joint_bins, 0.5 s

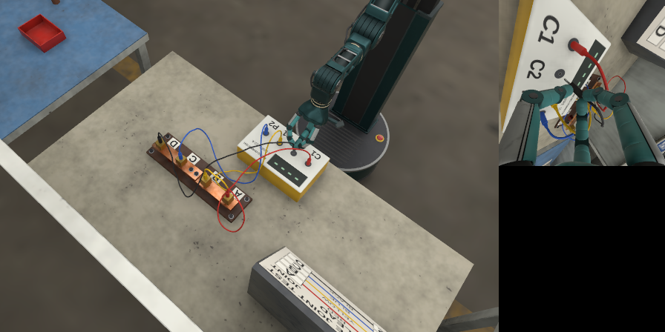R joints -4 40 63 1 -102 5, 685 33 155, 66 -1 -75, 75 -3 66, 13, tips 0 -25 152, 9 5 149, -8 5 149. Torso joints 806. Base. Camera 1303 286 1228, -38 -26 -89, -63 78 4

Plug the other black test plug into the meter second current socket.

126 128 117 124 139 129 0 128 128 128 128 128 128 128 128 128 128 128 128 128
